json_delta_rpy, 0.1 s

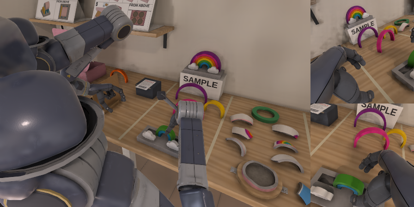R 471 36 92, -19 40 -90, 90 43 0, 58, tips 15 10 124, 23 83 125, 6 83 125, -10 42 63, -21 39 57. L 331 252 135, 38 -33 -86, -92 -21 -33, 57, tips 15 -11 124, 24 -83 126, 7 -83 125, -10 -40 66, -21 -39 59. Base. Camera 100 -403 576, 46 70 -55, 83 -56 -1

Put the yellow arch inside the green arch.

{"right": {"position": {"x": -0.9, "y": -17.1, "z": 8.1}, "rotation": {"roll": -0.1, "pitch": -0.7, "yaw": -2.6}, "grip": 0.61}, "left": {"position": {"x": 21.9, "y": -4.3, "z": 5.9}, "rotation": {"roll": -0.3, "pitch": -0.5, "yaw": -1.4}}}
